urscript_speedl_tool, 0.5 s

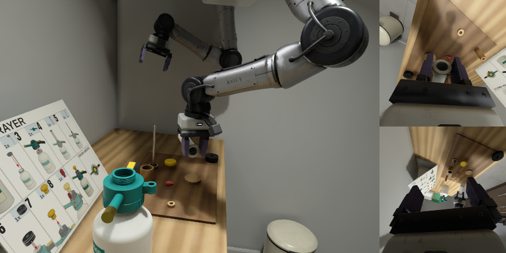R -142 75 1113, -16 91 -39, 92 28 29, 94. L 33 279 697, -1 100 1, -97 0 -26, 39. Base. Camera 450, 2 29 96, 100 -8 0

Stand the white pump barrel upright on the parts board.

speedl(in_tool([0.000, 0.000, 0.000, 0.00, 0.00, 0.00]), a=5) # right
rq_move(0) # right
speedl(in_tool([0.009, -0.002, -0.044, -0.02, 0.25, 0.26]), a=5) # left
rq_move(158) # left
set_base([0.000, 0.000, 0.000])
